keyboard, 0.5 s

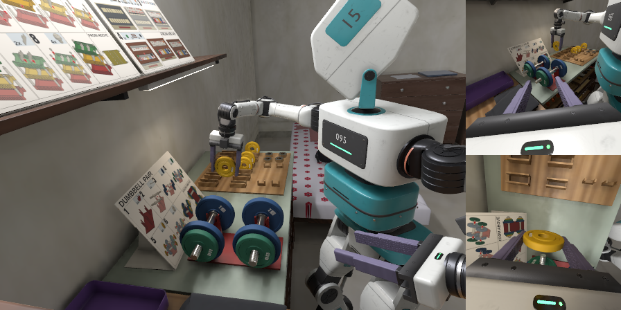R -84 505 1018, -16 99 5, 95 17 -25, 93. L 202 410 428, -59 30 75, 78 0 62, 64. Base. Camera 695, -4 40 92, 99 10 0

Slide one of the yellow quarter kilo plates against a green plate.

R> a27 r48 s106 i1 q1 j6 x14
